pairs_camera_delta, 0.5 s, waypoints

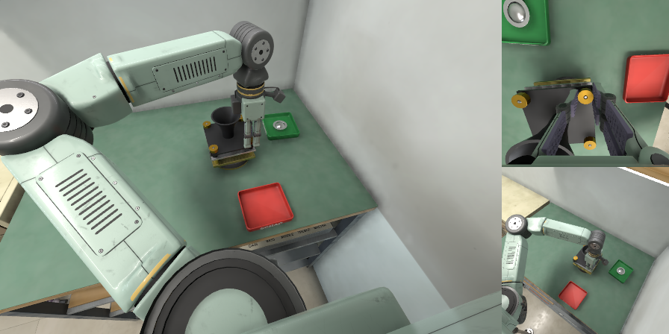R -1 -86 589, 0 62 79, 22 77 -60, 24. Base. Head -15 52. Camera 527, 0 -62 -79

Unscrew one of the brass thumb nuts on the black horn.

position x=+0 y=+0 z=+0 rotation rx=+0.0 ry=-39.8 rz=-50.7 grip=-9 | base forward=+0 left=+0 turn_left=+0.0
